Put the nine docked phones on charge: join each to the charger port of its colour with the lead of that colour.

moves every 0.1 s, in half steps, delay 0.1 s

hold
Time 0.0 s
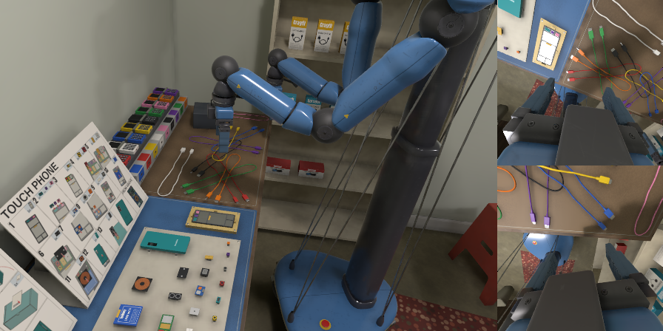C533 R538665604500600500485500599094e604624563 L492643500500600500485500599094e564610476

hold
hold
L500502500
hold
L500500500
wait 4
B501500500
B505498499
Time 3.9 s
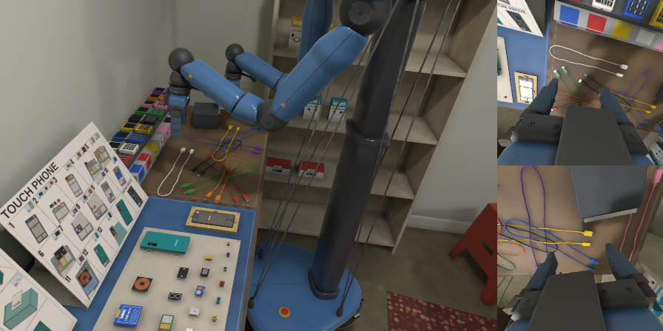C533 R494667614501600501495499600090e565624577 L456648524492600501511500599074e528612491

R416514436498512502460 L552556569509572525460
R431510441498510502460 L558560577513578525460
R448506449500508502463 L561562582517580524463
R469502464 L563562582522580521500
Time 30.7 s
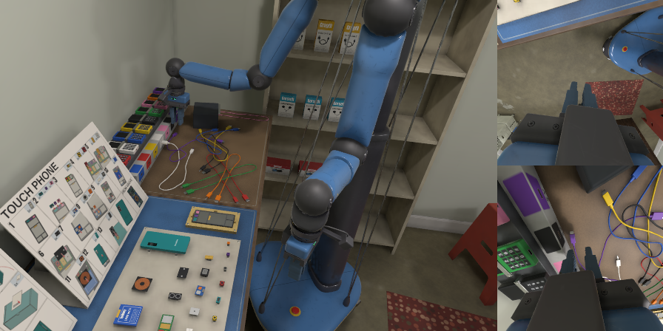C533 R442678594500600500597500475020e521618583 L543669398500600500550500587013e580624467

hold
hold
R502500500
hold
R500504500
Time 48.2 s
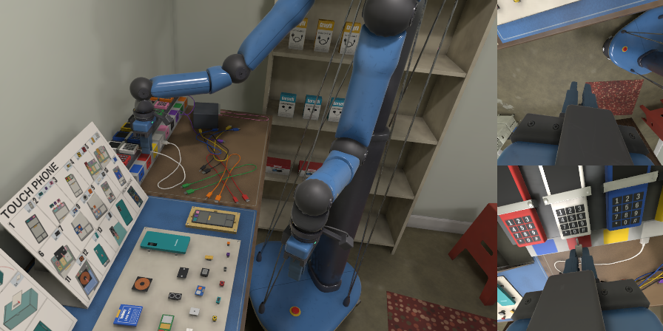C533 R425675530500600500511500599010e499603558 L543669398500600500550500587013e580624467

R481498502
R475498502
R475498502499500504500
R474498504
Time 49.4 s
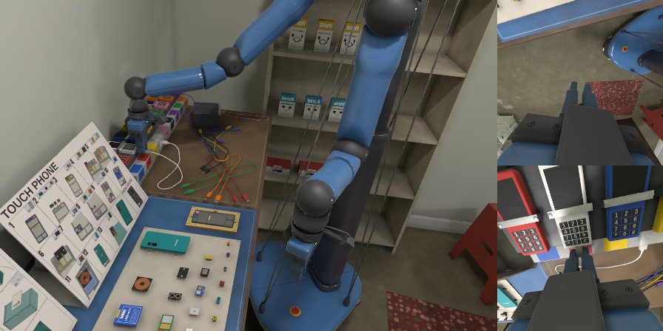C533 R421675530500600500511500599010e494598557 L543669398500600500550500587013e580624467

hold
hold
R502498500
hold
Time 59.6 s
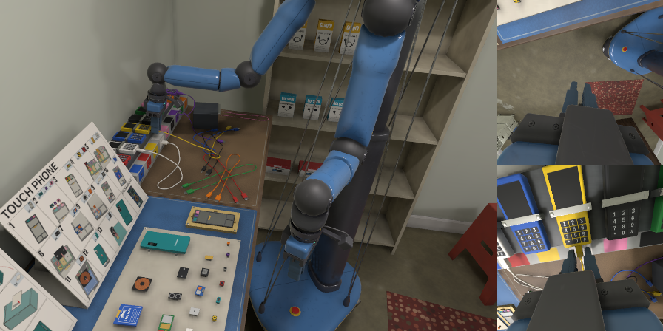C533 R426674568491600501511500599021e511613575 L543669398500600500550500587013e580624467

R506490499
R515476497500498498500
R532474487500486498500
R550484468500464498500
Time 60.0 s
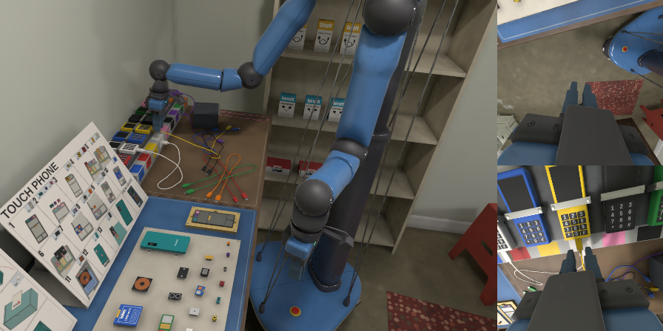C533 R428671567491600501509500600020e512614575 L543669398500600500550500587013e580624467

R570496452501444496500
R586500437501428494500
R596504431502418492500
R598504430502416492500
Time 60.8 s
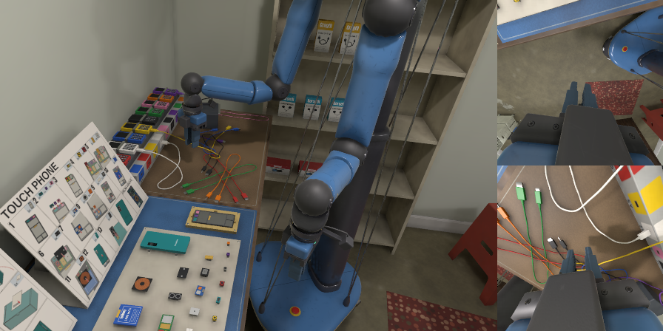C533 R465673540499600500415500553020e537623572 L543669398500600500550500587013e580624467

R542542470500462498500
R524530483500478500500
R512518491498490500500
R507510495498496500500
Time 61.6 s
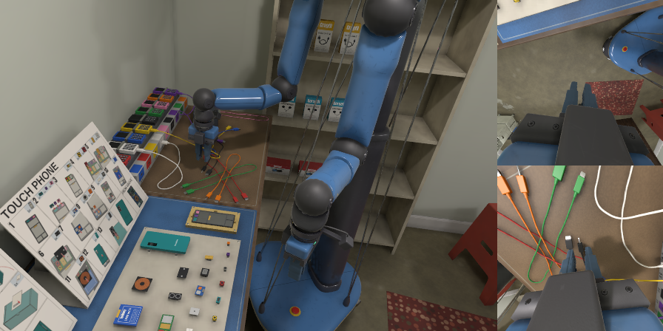C533 R474682534500600500404500529020e544624573 L543669398500600500550500587013e580624467

hold
R504516511500500500496
R508534520
R509546523500498500500
R506550520
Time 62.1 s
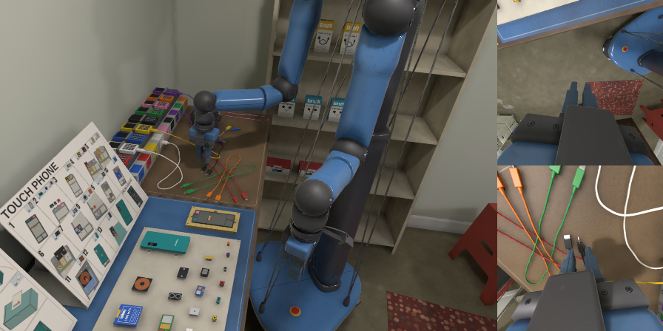C533 R475685536500600500404500529020e545624574 L543669398500600500550500587013e580624467

R504540511
R501522504
R502512500
R502512500500500500483
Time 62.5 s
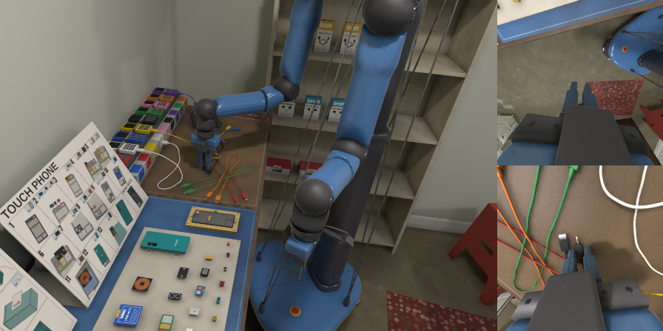C533 R476693539500600500404500528016e546624575 L543669398500600500550500587013e580624467

hold
hold
hold
hold
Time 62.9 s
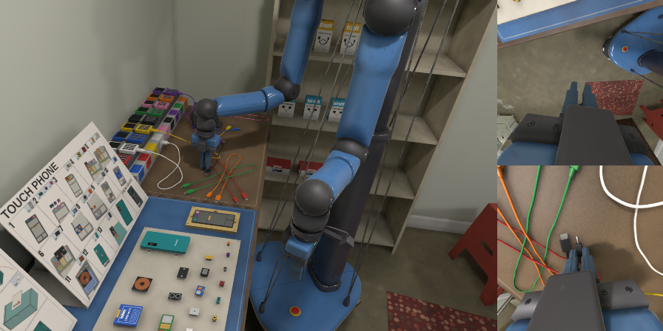C533 R476693539500600499404500528010e547624575 L543669398500600500550500587013e580624467

hold
R501490496
R497470487502502498500
R482452455502508500500
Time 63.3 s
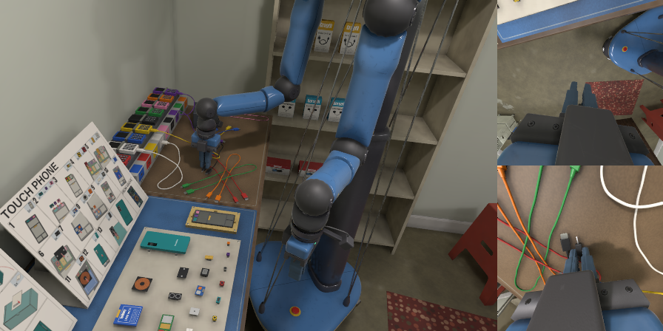C533 R476691538500600500404500528010e547624575 L543669398500600500550500587013e580624467

R472448424500516500500
R468460407500518500500
R465474400500520500500
R463478401498522500500
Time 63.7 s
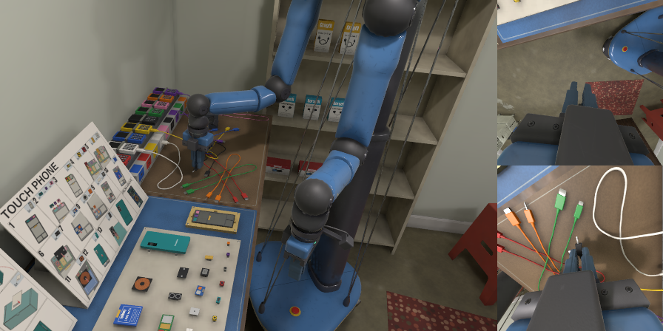C533 R470682521500600501408499539010e537622568 L543669398500600500550500587013e580624467

R463476412498522500500
R471474446498518500500
R481470483500516500500
R490474508500512500500
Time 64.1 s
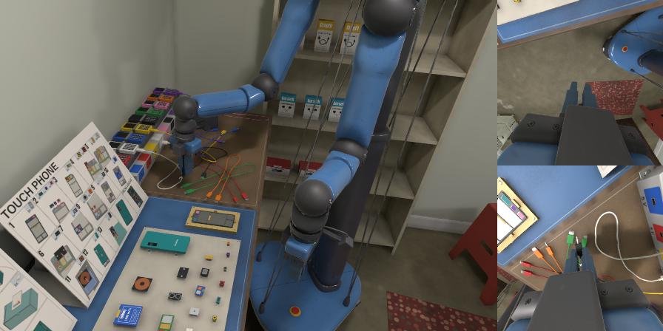C533 R463677506500600500415500553010e525617556 L543670398500600500550500587013e580624467

R493478523500510500500
R487482546500518500500
R480484571500528500500
R475490591500536500500
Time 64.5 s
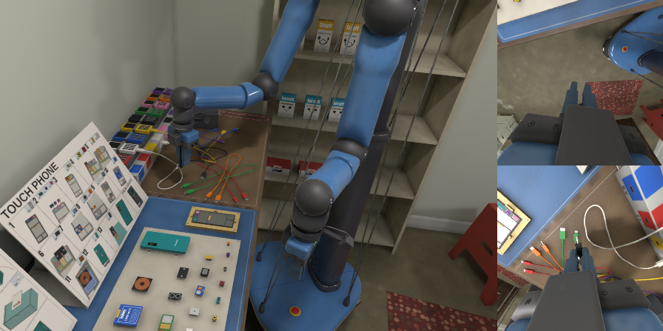C533 R460672513500600500423500563010e525617558 L543669398500600500550500587013e580624467

R473496602500540500500
R472500606500542500500
R472500604500542502500
R470498604502542502500
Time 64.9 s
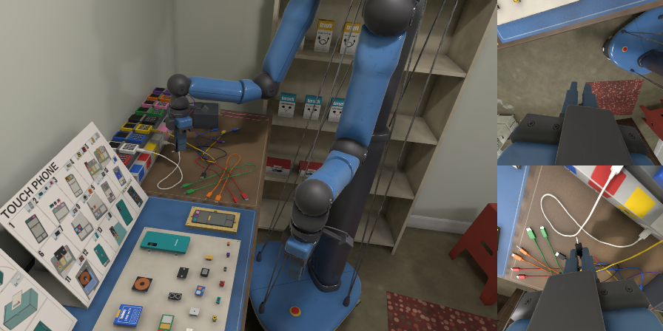C533 R454671536500600499446501584010e527619566 L543669398500600500550500587013e580624467

R470498604502542500500
R473500602502540500500
R473500602502540500500
R470500604500542500500
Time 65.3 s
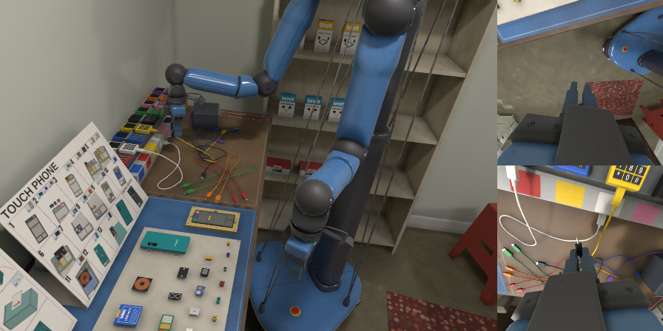C533 R447671559499600500475500597010e526620573 L543669398500600500550500587013e580624467

R471500602500540500500
R466502595502536500500
R461506581502532500500
R460508550502520500500
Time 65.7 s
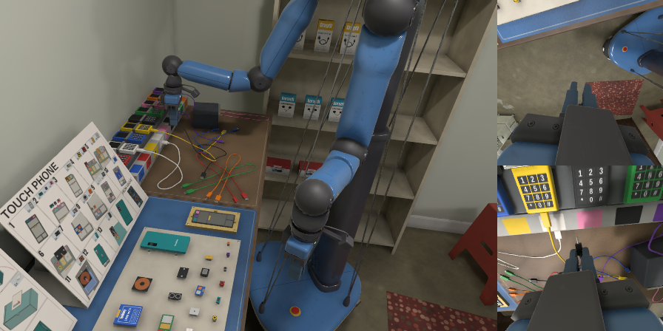C533 R440671581499600500505500600010e521618579 L543669398500600500550500587013e580624467

R466510521
R478506505
R490502500500500502500
hold
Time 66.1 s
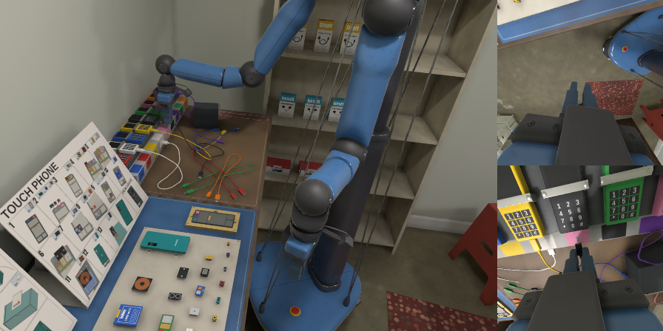C533 R434673586499600500511500599010e514615581 L543669398500600500550500587013e580624467

hold
hold
hold
R494500501
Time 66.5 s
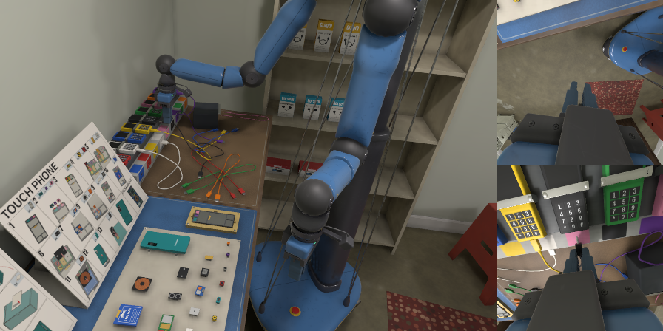C533 R434673586499600500511500599010e514615581 L543669398500600500550500587013e580624467

R487500501
R485498501
R487500501
R483500502
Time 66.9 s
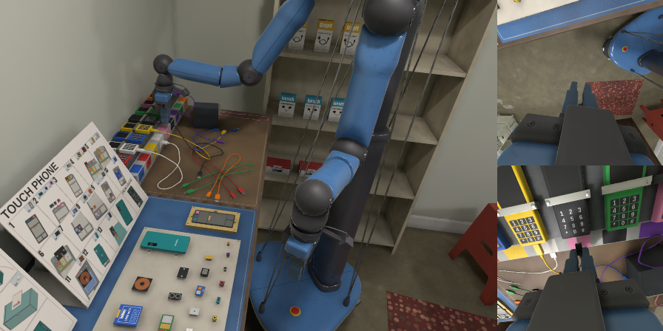C533 R431673586499600500511500599010e512614581 L543669398500600500550500587013e580624467

R477498503
R468500505
R470502504501500504500
R472502504
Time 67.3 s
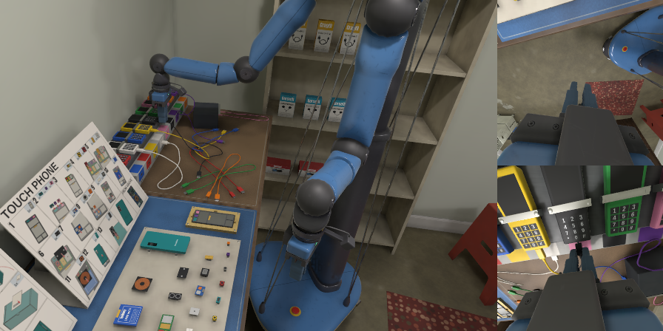C533 R429673586501600500511500599011e508612582 L544669398500600500550500587013e580624467

R472500504501500506500
R476500505
R479500503
R487500503
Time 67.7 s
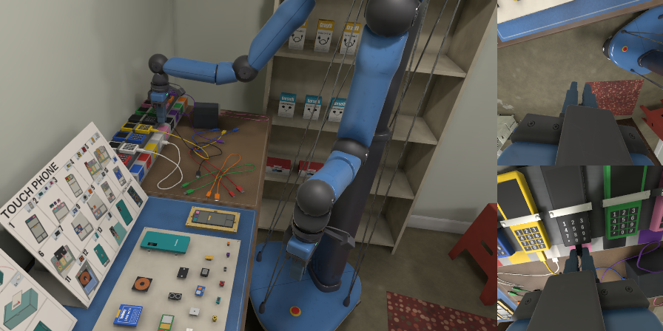C533 R428673586500600500511500599010e507611582 L544669398500600500550500587013e580624467

R496500501501500504500
R500500500
R502500500500500500500
R504500501
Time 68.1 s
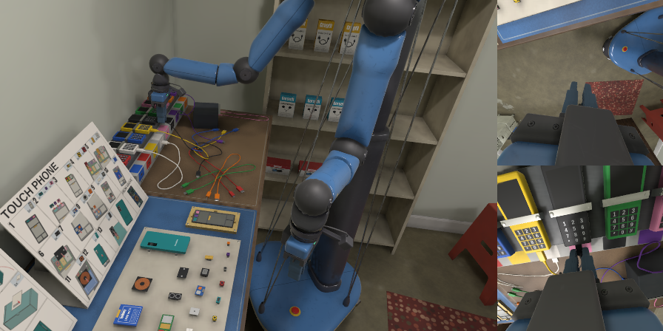C533 R428673586499600500511500599010e508612581 L543669398500600500550500587013e580624467

hold
hold
R502500500500500500510
hold
hold
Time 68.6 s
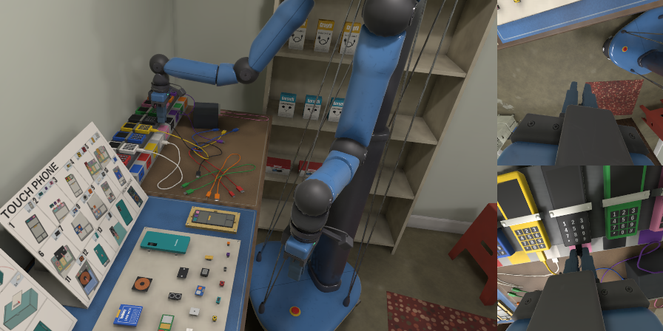C533 R428673586498600500511500599010e509612582 L543669398500600500550500587013e580624467

hold
R507490497500500500504
R518474494500498500500
R530472478500486498500
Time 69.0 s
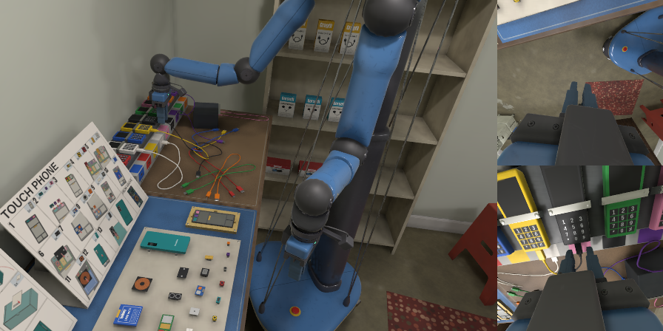C533 R429673586498600500511500599024e509613581 L543669398500600500550500587013e580624467

R541484454500466498500
R551496430500446500500
R560502409500432500500
R564504400500424498500
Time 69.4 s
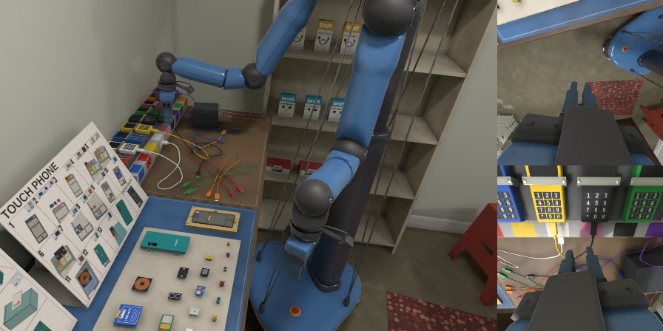C533 R437669576499600500486500599024e518617578 L543669398500600500550500587013e580624467

R566506398500420498500
R566506398498420498500
R564506398498422498500
R564510400500424500500
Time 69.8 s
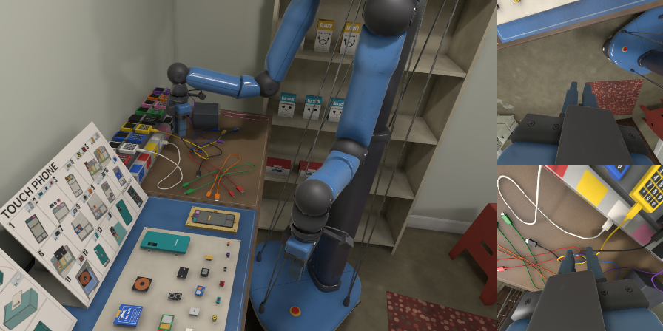C533 R452670554500600500432500573024e529621573 L543669398500600500550500587013e580624467

R563516402500424500500
R556528414498432500500
R542542434498448500500
R529544455500464498500
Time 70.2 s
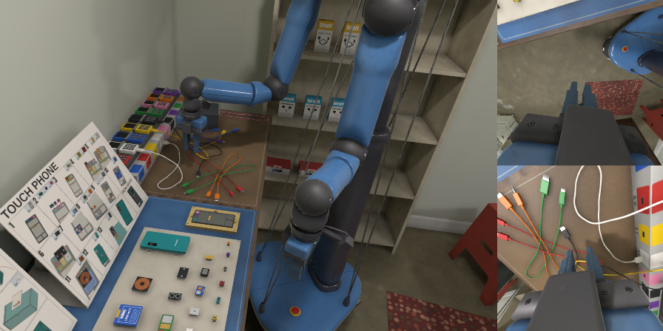C533 R465674532499600500403499525024e536622569 L543669398500600500550500587013e580624467

R516532473500478500500
R507518485498488500500
R506510493
hold
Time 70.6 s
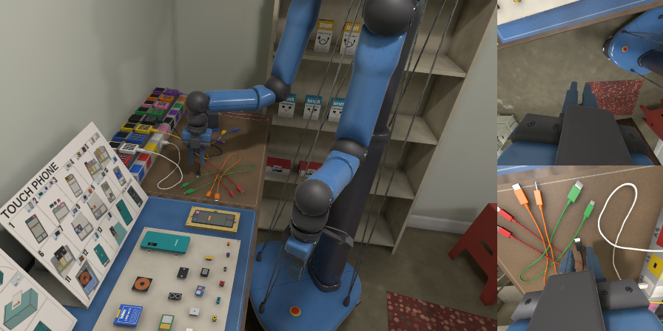C533 R470681525500600500400500505024e537622568 L543669398500600500550500587013e580624467

hold
R500500500
hold
hold
R502516511500498500500
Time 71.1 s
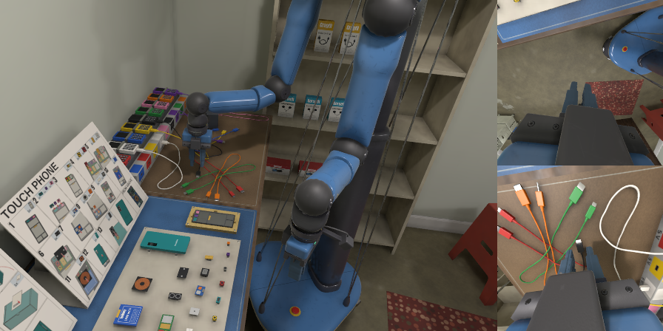C533 R470682525500600500400500505024e537622568 L543669398500600500550500587013e580624467

R502534519500494500500
R503546523500494500500
R503550521500494502500
R501540513
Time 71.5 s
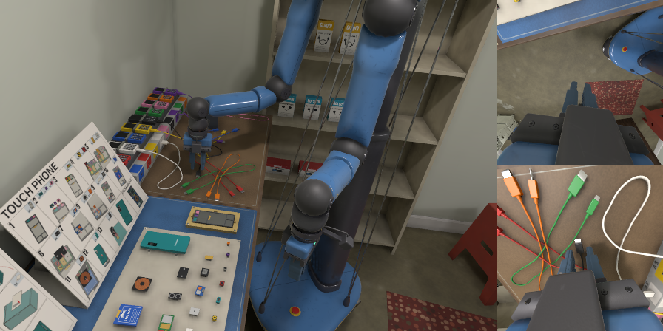C533 R471688528500600500400500502024e538623569 L543669398500600500550500587013e580624467

R502522502
R500508498500500500500
R500502500
hold
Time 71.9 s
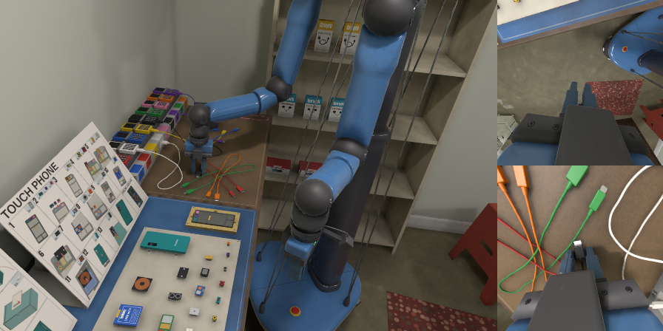C533 R471694530500600500400500500024e539623570 L543669398500600500550500587013e580624467

R500500500500500500475
hold
hold
hold
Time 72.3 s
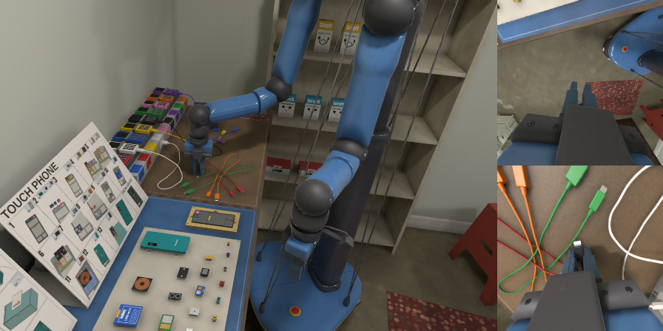C533 R471694530500600500400500500015e539623570 L543669398500600500550500587013e580624467

hold
hold
R500478498
R498458489500504500500
R495452460500514500500
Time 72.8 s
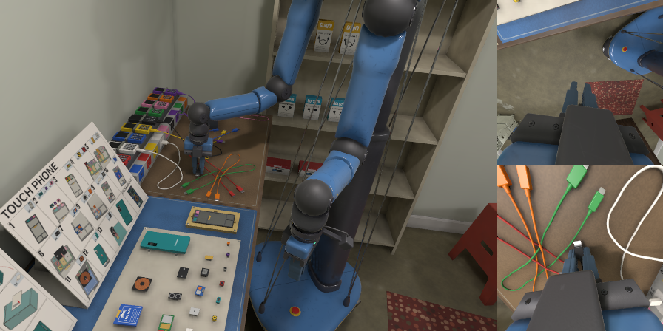C533 R471691529500600500400500501014e539623570 L543669398500600500550500587013e580624467

R488452426500522500500
R485460404500528500500
R484472398500532498500
R483476402498532500500
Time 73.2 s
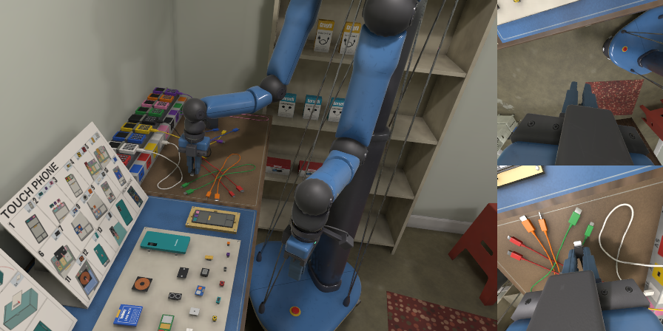C533 R468682512500600500402500519014e533621563 L543669398500600500550500587013e580624467

R484476416498530500500
R490472453500526500500
R492470488500518500500
R495476511498512500500
